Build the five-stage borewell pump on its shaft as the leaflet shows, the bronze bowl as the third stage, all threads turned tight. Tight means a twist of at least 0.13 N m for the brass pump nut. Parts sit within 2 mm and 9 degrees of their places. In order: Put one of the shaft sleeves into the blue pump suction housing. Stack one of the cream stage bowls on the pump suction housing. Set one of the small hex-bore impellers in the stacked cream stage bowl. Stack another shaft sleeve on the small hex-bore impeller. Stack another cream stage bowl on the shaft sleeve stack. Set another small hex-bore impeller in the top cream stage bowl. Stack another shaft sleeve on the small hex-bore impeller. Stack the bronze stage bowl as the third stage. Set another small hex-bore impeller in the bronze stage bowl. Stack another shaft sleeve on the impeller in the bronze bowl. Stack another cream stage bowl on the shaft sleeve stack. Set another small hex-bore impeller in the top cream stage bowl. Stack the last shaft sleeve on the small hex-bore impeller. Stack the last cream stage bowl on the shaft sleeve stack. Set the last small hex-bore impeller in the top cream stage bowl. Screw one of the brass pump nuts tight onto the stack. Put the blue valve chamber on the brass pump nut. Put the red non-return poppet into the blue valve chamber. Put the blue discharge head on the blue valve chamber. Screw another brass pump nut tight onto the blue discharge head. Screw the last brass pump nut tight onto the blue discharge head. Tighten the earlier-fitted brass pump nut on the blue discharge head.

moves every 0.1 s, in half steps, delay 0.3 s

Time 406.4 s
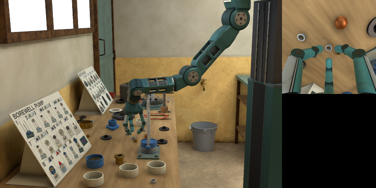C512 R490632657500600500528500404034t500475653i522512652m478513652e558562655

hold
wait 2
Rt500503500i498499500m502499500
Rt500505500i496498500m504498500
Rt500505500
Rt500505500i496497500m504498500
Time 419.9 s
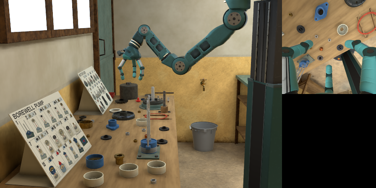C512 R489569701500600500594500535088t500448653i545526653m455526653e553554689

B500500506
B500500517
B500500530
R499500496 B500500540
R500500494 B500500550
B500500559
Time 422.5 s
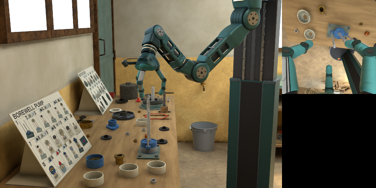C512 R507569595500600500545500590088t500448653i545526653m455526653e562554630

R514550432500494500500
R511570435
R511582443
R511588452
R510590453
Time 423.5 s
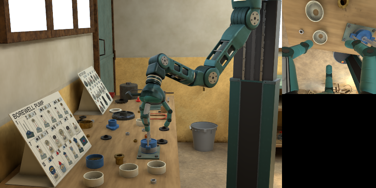C512 R511597573500600501541499591088t500448653i545526653m455526653e572559622

R506532483
R501510496
hold
hold
R500528500
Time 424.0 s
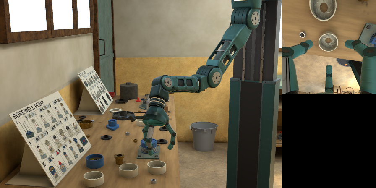C512 R514617562500600501541499591088t500448653i545526653m455526653e574558618

R500556500
R500564500
R499558499
R500546500
R500530500
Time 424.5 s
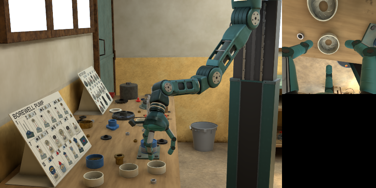C512 R514623562500600500541500591088t500448653i545526653m455526653e573558618

R500516500
hold
hold
hold
Rt500503500i498499500m502499500
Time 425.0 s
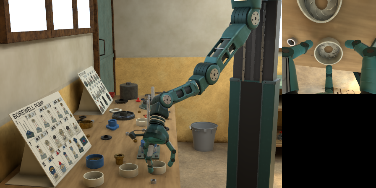C512 R514634562500600500541500591088t500448653i545526653m455526653e571554616

Rt500505500i496498500m504498500
hold
Rt500505500i496498500m504498500
Rt500505500i496497500m504497500
Rt500505500i496497500m504497500
Rt500505500i496497500m504497500
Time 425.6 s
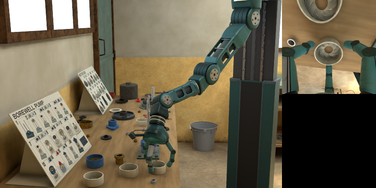C512 R514634562500600500541500591081t500452653i542524653m458524653e571554616

Rt500505500i496497500m504497500
Rt500502500i496497500m505497500
Ri499499500m502499500
Rt500507498i492496498m508495498
Rt500512497i486492496m514492496
Rt500515496i482490495m518489495
hold
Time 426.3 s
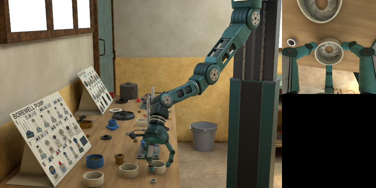C512 R514634562500600500541500591068t500459653i537521653m463522653e571554616

R500494500
R500466500500498500500
R500434503
R500410511500498500500
R497400520
R495400531
R492402540501502499500
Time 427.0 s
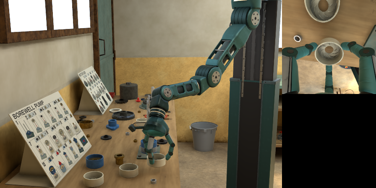C512 R514624563500600500540500592067t500459652i536521652m463521652e573557618

R492402542
R492402545501504499500
R492402545
R492402545501502499500
R492404545501504499500
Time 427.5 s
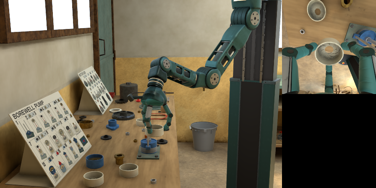C512 R512597572499600499541501591067t500459652i536521652m463521652e573560623

R492406551501506499500
R491418564501508499500
R491432578501510499500
R488456592500512497500
R489484599500514497500
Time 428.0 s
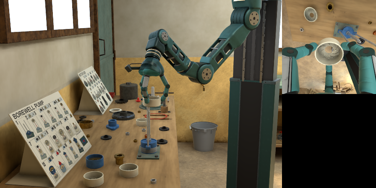C512 R510571585499600500545501589067t500459652i536521652m463521652e566555625

R492522588501514499500
R493554567501510499500
R496582535
R499598510501502501500
R500606500
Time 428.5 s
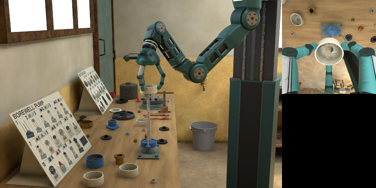C512 R508567609500600500555500583066t500459652i536521652m463521652e561556636

R501606499
R503604500500500500500
R501598501
R500582500
R500562500
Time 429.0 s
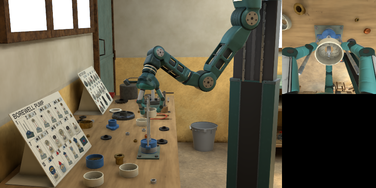C512 R507592612500600500556500583066t500459652i536521652m463521652e573567642

R500534500
hold
hold
hold
hold
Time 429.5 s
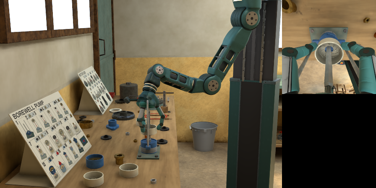C512 R508612612500600500556500583066t500459652i536521652m463521652e579571644

hold
R500502497
R499504496
R499504496
R499504499
R500506500
R500506500
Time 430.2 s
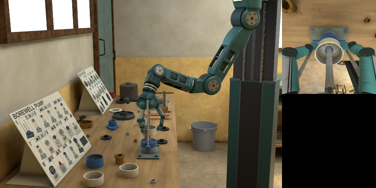C512 R507612612500600500556500583066t500459652i536521652m463521652e579571643

R500504500
hold
hold
Rt500510498i487493497m513492497
Rt500503499i496497499m505497499
Rt500499500i501500500m499500500
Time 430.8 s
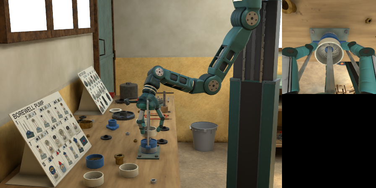C512 R507614612500600500556500583068t500459652i536521652m463521652e579571643

Rt500499500i501501500m499501500
Rt500498500i501501500m498501500
Rt500498500i502501500m498501500
Rt500497500i502501500m498501500
hold
hold
Rm501500500
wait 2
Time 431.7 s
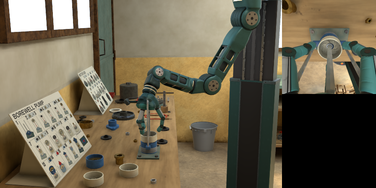C512 R507614612500600500556500583074t500455652i539523652m460523653e579571643

R500466500
R500428500
R500404500
R501396501
R500392500
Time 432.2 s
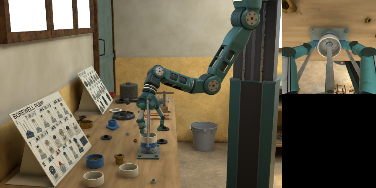C512 R507611612500600500556500583075t500454652i539523652m460523653e579571643

R500394500
R500408500
R500428500
R500458500
R500486500
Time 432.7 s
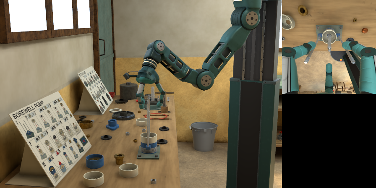C512 R507583612499600500556500583075t500454652i539523652m460523653e569564641

hold
hold
Rt500498501i502501501m498501501
Rt500488503i510506502m490506502
Rt500477503i522513502m478512502
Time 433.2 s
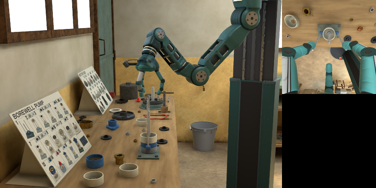C512 R507573612500600500556500583075t500454652i539523652m460523653e564559639

Rt500470501i529517500m471516500
Rt500475498i525514498m475514498
Rt500483497
Rt500490497
hold
Rt500498500
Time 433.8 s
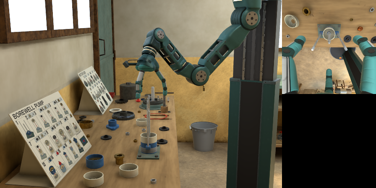C512 R507573612500600500556500583129t500428655i563537655m437536655e564559639

R499500499
R479498482
R453496459500498500500t500501500
R436492440
R427492428499496501500
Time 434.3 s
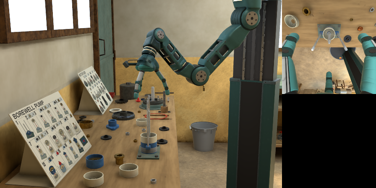C512 R507573612500600500556500583148t500415653i573542653m427542653e564559639

R434490416499492501500
R451486410500492503500
R502484424500490503500
R558484444499486501500
R592488475499488501500
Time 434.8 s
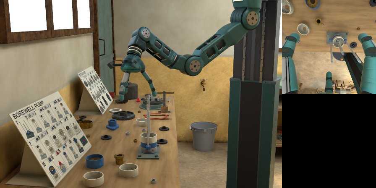C512 R491571595501600500553499585148t500416653i573542653m427542653e554545630

R603488504499490501500
R608494522500492500500
R605498530501494499500
R602508533501496499500
R598520535500496497500
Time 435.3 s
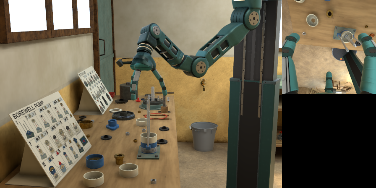C512 R506567584500600500544500590148t500415653i573542653m427542653e561549624

R571550528
R535584515
R511604506
R501608501
R500608500
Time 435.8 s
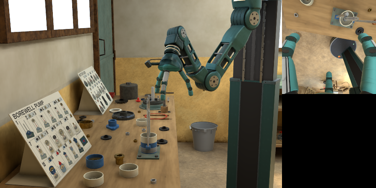C512 R531572592499600499541501591148t500416653i573542653m427542653e576565629

R500608500
R500606500
R500602500
R500590500
R500570500
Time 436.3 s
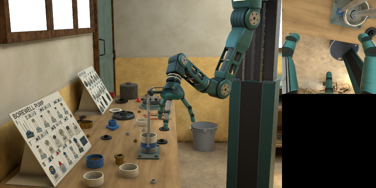C512 R533602593501600500541499591148t500416653i573542653m427542653e590575637

R500540500
R501514501
hold
hold
hold
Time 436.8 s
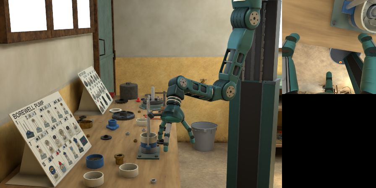C512 R533623593501600500541500591148t500416653i573542653m427542653e596578641

hold
R493500501
R487500501
R489500500
R492500500
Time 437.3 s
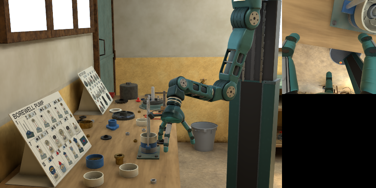C512 R533623593500600500541500591148t500416653i573542653m427542653e596578641

R493502499
R493504499i502501499
hold
R497502500i504502499
R497502500i505503498
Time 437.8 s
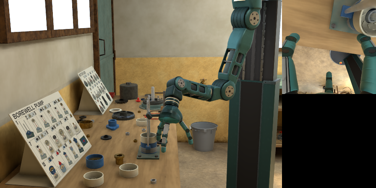C512 R531623593500600500541500591148t500416653i571541653m427542653e594577640

hold
R504500499i505503497
R511498497
R510500499i505503498
R506500500500500500500i501500500
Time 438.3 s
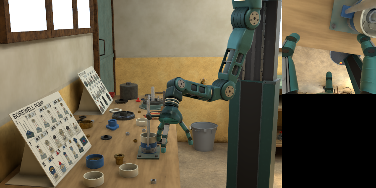C512 R530624593500600500541500591148t500416653i571541654m427542653e594577640

Ri498499501
hold
R500496500
R500468500
R500434500
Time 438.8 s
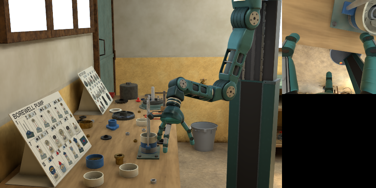C512 R532624592500600500541500591148t500415653i575543652m427542653e596578641

R500412500
R500402500
R499396501
R499394501
R497394500
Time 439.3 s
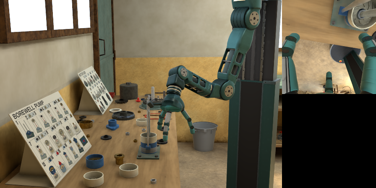C512 R532608592499600500541501591148t500415653i574543652m427542653e593577639

R491396497501498499500
R473406493
R449418489501502499500
R425438488501506499500
R409456492500510500500
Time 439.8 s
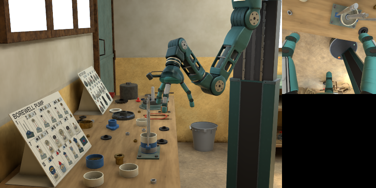C512 R531580592499600500540500591148t500415653i574543652m427542653e581570633

R402472508500512500500
R408484525499514501500
R441494557499516501500
R479502584499516501500
R512522588500512503500
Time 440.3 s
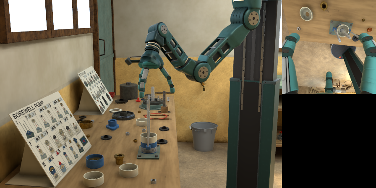C512 R508566592501600501548499588148t500415653i574543652m427542653e563553627

R530546575
R524572541500502500500
R509594511
R500606500
R499608499
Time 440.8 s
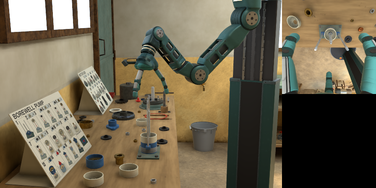C512 R507573611500600500556500583148t500415653i574543652m427542653e563558638

R500604500
R501600501
R501586501
R501568499
R501538499
